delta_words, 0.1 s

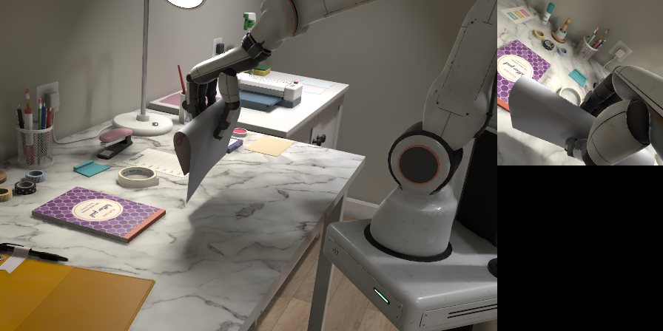R -50 384 1201, -1 100 2, -94 -1 35, 16, tips 22 44 176, 30 78 178, 6 84 178, -17 76 173, -39 79 155. Camera 550, 3 36 93, 100 -9 0

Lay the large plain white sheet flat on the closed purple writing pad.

R left 35 up 1 near 41 tipaway 0 close 1t500500500i500500500m500500500r500500500l500500500
